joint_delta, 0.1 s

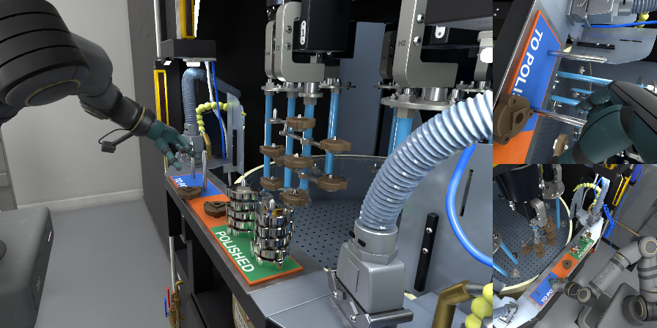R joints 50 61 96 135 -124 73 39, 463 136 962, 52 -49 -70, 69 72 0, 55, tips 13 -7 104, 13 84 105, 5 36 62. Torso joints 523. Base. Camera 283 -549 1163, 41 86 -29, 90 -43 1

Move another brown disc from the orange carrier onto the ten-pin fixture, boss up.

R469519414516422495558499t500500500i500502500m500500500
